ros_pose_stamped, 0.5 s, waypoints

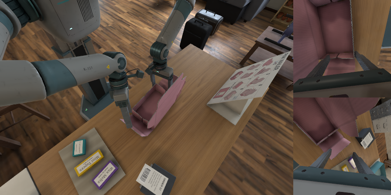R 580 -188 172, 36 -22 -91, 64 -65 41, 88. L 570 108 67, 18 0 -98, -98 -2 -18, 102. Base. Camera 785 -344 740, -31 43 -85, 79 61 2
right_pose: {position: {x: 0.5805, y: -0.1884, z: 0.1719}, orientation: {x: 0.900, y: 0.379, z: 0.126, w: 0.175}}
right_gripper: {position: 0.0878}
left_pose: {position: {x: 0.5705, y: 0.1085, z: 0.0672}, orientation: {x: -0.713, y: 0.695, z: -0.063, w: 0.064}}
left_gripper: {position: 0.1023}
base: {forward: 0.0000, left: 0.0000, turn_left: 0.000}

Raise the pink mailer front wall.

right_pose: {position: {x: 0.5991, y: -0.2607, z: 0.1543}, orientation: {x: 0.828, y: 0.517, z: 0.116, w: 0.183}}
left_pose: {position: {x: 0.5683, y: 0.1099, z: 0.0560}, orientation: {x: -0.712, y: 0.698, z: -0.050, w: 0.047}}
left_gripper: {position: 0.0996}
base: {forward: -0.0002, left: -0.0003, turn_left: 0.000}
